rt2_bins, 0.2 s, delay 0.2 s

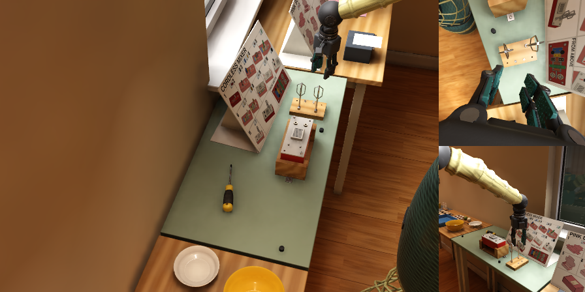R 595 -577 186, 0 1 -100, 92 -38 0, 45. Base. Camera 286 888 1393, 31 -60 -74, -91 -42 -4

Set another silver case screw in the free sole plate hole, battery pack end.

0 128 128 101 127 129 128 152 128 128 128
